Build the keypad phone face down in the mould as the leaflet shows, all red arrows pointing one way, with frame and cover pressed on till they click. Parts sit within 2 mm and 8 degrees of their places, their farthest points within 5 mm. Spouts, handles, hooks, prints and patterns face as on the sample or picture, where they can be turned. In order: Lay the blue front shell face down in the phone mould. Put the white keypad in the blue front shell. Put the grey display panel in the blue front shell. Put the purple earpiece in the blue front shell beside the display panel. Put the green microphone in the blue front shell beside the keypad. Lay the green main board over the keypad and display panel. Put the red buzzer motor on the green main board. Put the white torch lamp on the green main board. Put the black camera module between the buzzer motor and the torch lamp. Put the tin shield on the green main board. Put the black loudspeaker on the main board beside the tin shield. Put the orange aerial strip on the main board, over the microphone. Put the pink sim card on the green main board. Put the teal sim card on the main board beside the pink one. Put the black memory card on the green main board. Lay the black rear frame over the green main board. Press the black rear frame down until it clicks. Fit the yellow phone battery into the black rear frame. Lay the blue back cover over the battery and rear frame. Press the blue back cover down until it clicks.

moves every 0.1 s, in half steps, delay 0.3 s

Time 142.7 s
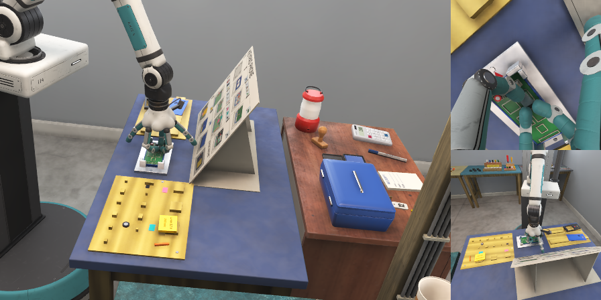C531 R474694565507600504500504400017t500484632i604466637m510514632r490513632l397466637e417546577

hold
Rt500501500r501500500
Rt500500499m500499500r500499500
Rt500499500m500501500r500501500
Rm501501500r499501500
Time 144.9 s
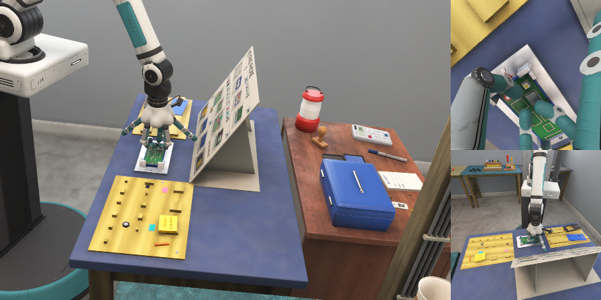C531 R472692568501600506499506400024t500480633i612464630m512516632r488516632l387463629e417546578

R497504499
R497506499
R497508499
R497508499i502499498m500501501
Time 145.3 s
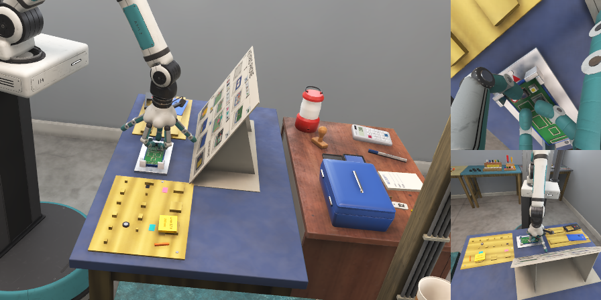C531 R471693569494599508499508400024t500480633i612464630m512516632r488516632l387463629e418547578

R496508499
Rm501502503
R494500502
R496490501m502503505
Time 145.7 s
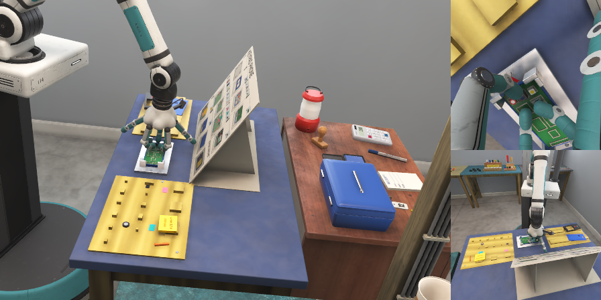C531 R471694569494599508499508400022t500480633i612464630m511515630r488516632l387463629e419548578

R495482498
R490478495m501502502
R490482495m500500499
R494490496
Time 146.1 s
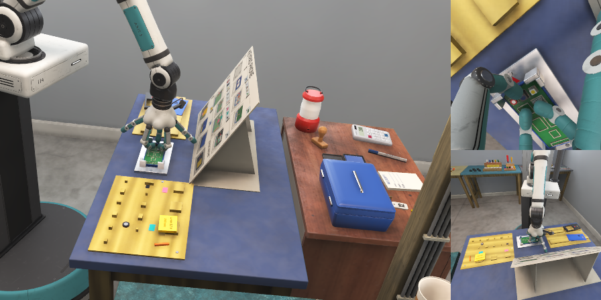C531 R471693569494599508499508400024t500480633i613463629m512516633r488516632l387463629e418547578

hold
hold
R498498501
hold
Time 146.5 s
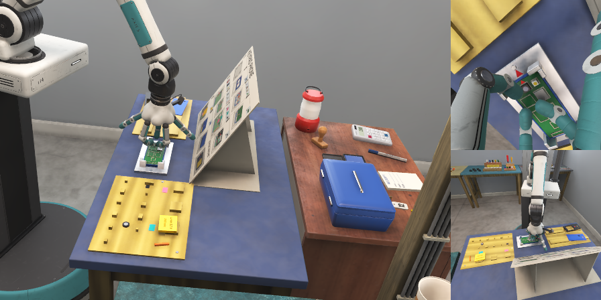C531 R470691569494599508499508400024t500480633i613463629m512517633r488516632l387463629e416545578

hold
hold
R498498501
hold
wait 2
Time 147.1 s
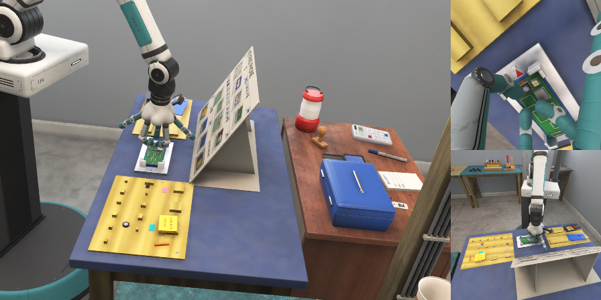C531 R470690569494599508499508400024t500480633i613463629m512517633r488516632l387463629e416545578

R497490484500502500500
R496482465500508500500
R495484436499516498500
R493492412497524499500t500501500m499498500r501499501
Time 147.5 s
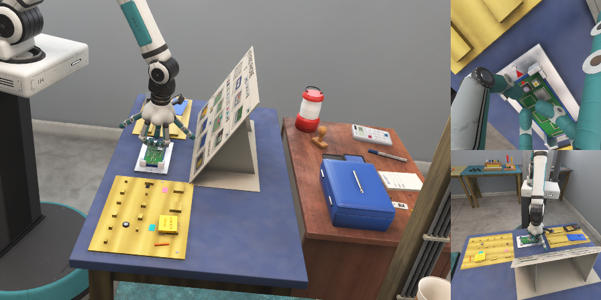C531 R470690568494599508499508400024t500480633i613463629m512517633r488516632l387463629e416545578

R492498397497530499500t500503498i499500501m498498498r501499499l501500501
R491500393497536499500t500501499i500501500m499499499r501500500l499500500
R491500393495540498500
R491498393495542498500i501500499r500500501
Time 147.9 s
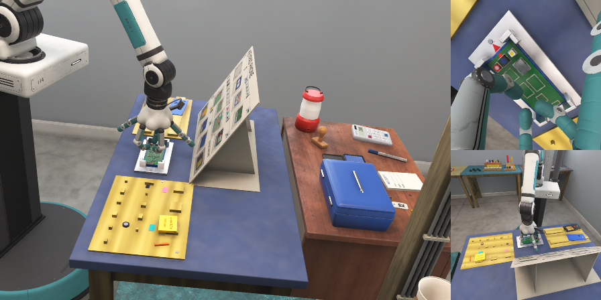C531 R469688551496600508482508402022t500481633i613463629m511516633r489515632l387463629e414545570

R491498393496544499500t500500501i503499497
R491498393496546499500
R493498394494548500500
R493498394494546500500i502499498
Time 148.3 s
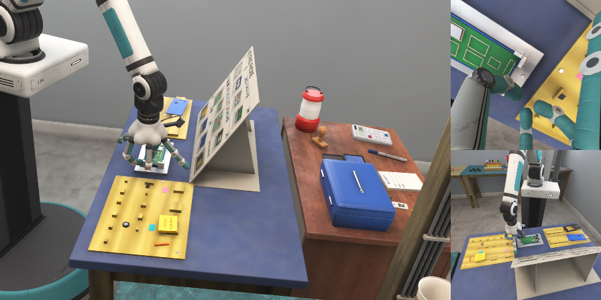C531 R467688528499600507453506412021t500481632i611464631m511515632r489515633l388464630e412548559

R491500395494544502500
R491500395496542501500i501499499
R491498395496538499500
R492498397494534500500
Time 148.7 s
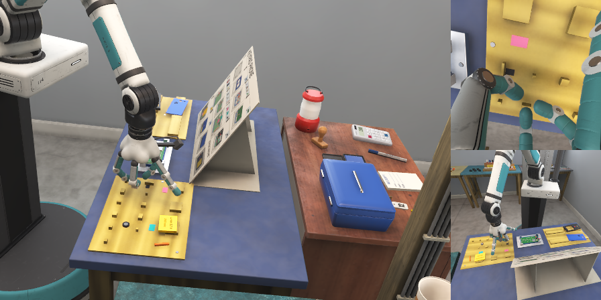C531 R466688504500600504425503433021t500482633i613464629m511515632r489515633l388464630e411553549

R492502410496526501500
R495508425498520501500
R496514451498512501500
R497518473498506501500
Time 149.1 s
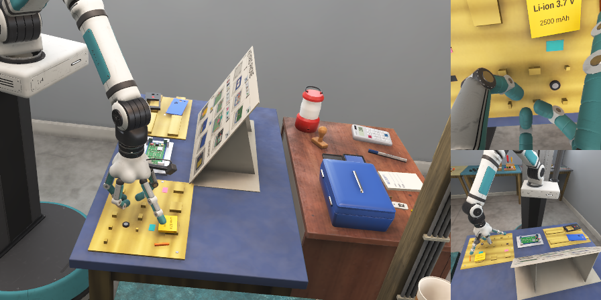C531 R464688483500600501411501454021t500482633i613463629m511515632r489515633l388464630e410561540

R499512490
hold
R499498503
hold
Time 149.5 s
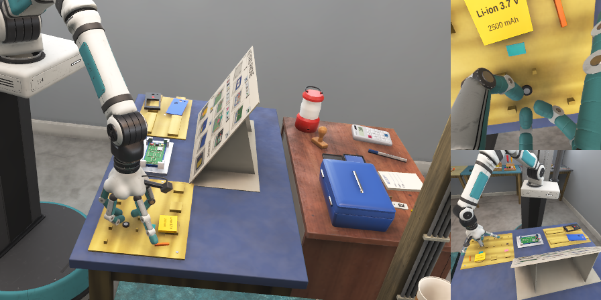C531 R464692475500600501408500460021t500482633i613463629m511515632r489515633l388464630e411566536

hold
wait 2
R499498503
hold
hold
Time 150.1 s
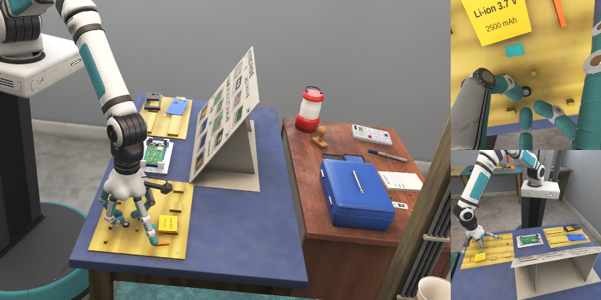C531 R464692475500600500408500460021t500482633i613463629m511515632r489515633l388464630e411566535

hold
R499510503
R499522503
R498524501
R498518501
R496510501
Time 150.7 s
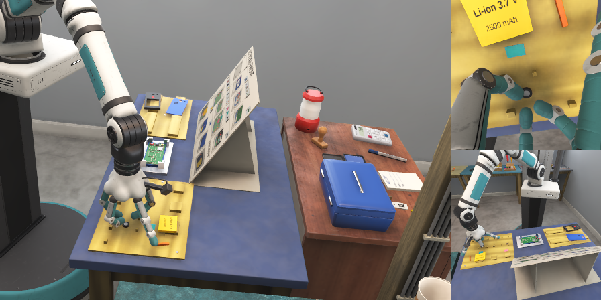C531 R464694475500600500408500460021t500482633i613463629m511515632r489515633l388464630e411567535

hold
hold
Rt500502500m499499501r501498500
Rt500505500m498496501r503496500
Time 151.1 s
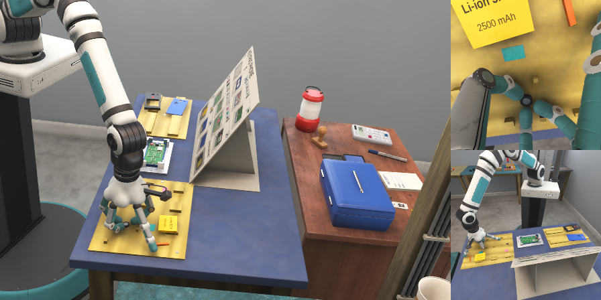C531 R464697475500600500408500460021t500482633i613463629m511515632r489515633l388464630e412569534

Rt500505500r503496500
Rt500505500m497496500r503496500
Rt500504500m496496500r503496500
Rt500502498i499501501m498499498r501498498l501500500
Ri497501503l502500502
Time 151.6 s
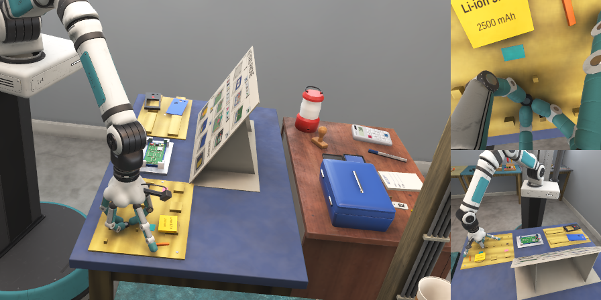C531 R464697475500600500408500460013t500486633i613463629m509512633r491512633l388464630e412569534

Ri496501503m500499497l502500502
Ri496501503l501500501
Ri497501503m500498499r501499499
Ri495502504
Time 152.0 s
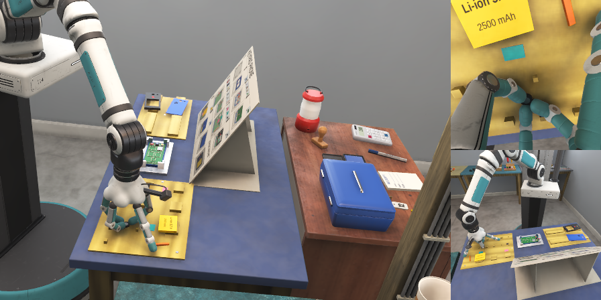C531 R464697475500600500408500460012t500487633i611464631m508512633r492511633l391465633e412569534

R499496503
R499480504i498501501m499499500
R500462513i499500501
R502456542500498500500
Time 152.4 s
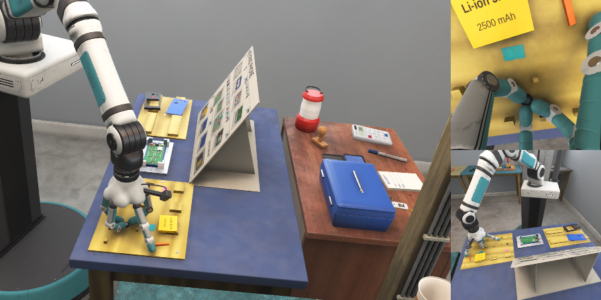C531 R464697475500600500408500460012t500487633i606466635m509511632r492511633l392465633e412569534

R503460575500496500500
R504474598500496500500
R503486607500494500500i501500499m499499499l501500501
R504496609500494500500
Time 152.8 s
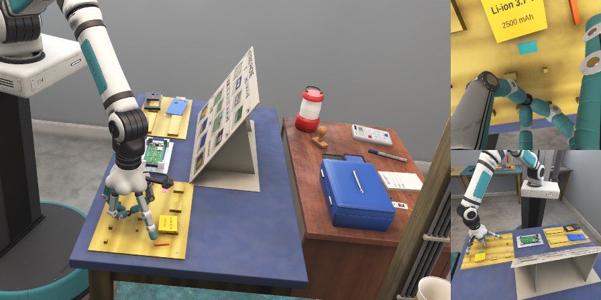C531 R464690481500600500409500459012t500487632i605466636m509512633r492511633l392465633e411564538

R504498609502494499500
R503498607502492499500i499500501
R503498607502492499500
R504498609502492499500
